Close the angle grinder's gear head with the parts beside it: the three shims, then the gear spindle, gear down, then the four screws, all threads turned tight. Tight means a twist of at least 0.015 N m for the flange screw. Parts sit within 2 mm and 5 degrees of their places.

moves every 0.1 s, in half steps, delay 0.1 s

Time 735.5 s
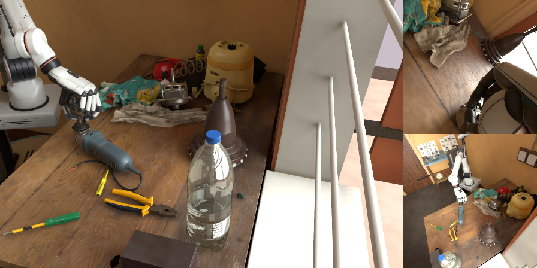C535 R406671512498596471600500496000t524555655i526577657m510563590r486559581l469559573e317585610

R500498502498538500500
R502498500498538500500
R502498500498528500500
hold
hold
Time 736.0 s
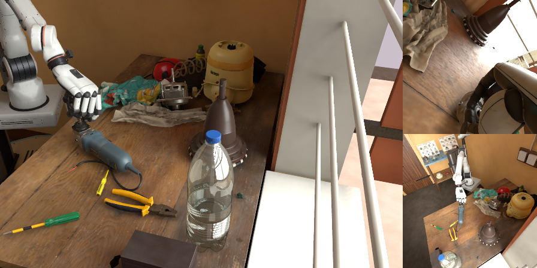C535 R406671512490596473594500465000t524555655i526576657m510563590r485560580l469560572e316584613

hold
R500498502t501503499i501497499
R500498502500494500500t499500500i500499500
R498500501500478502500t500499500i500501500
R496500501500464500500t500498500i500502500
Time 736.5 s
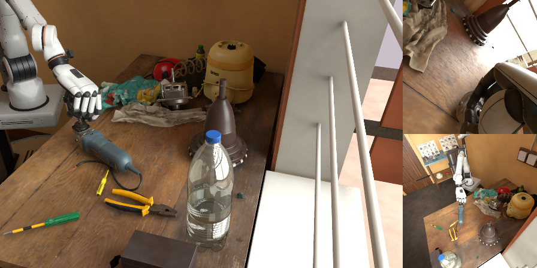C535 R406671512492596472596500473000t524555655i526577657m510563590r485560580l469560572e316584613

R496500501502460500500
R498498501502454500500i499503500m500499505r500499502l501498503
R498500501502446499500m499499508r501496505l500498504
R498500500502442499500m499500508r500498508l501497508
R497500497502436499500m499501506r500499506l500499505
